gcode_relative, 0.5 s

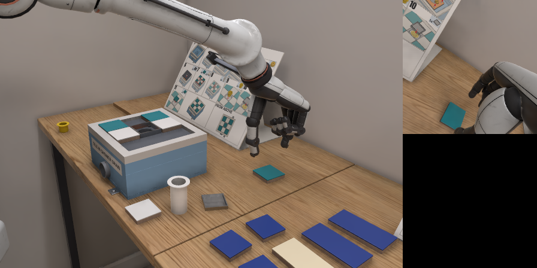R 361 -684 90, -1 2 -100, 49 -87 -2, 48, tips 21 19 177, 22 114 178, 9 62 105, -14 57 93, -30 56 84. Base. Camera -471 -483 492, 91 -4 -41, -3 -100 1

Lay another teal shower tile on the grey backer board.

G91 G1 X-0.9 Y-1.9 Z-28.4 A0.0 B0.0 C0.0 S48.0
